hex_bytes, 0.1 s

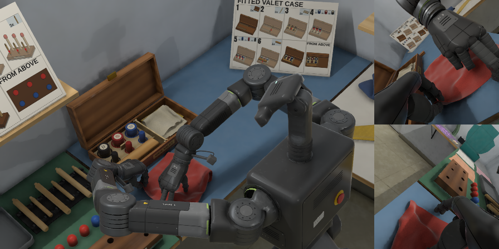R -106 1475 1183, -1 100 -1, -61 -2 -79, 83, tips 15 -3 125, 23 93 127, 7 97 125, -10 41 66, -21 39 60. L -227 1467 1243, 13 98 14, -66 19 -72, 0, tips 15 -42 123, 24 -53 126, 5 -54 125, -10 -42 57, -21 -40 53. Base. Camera 1496, -3 69 72, 100 5 0

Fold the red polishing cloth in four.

8037F57DB8008008004008017F48028008008008007EE8008008008008008008007FE8078047DE8067EF9958028287FD7FC7EB7F58047DF803800804819801804819800800800
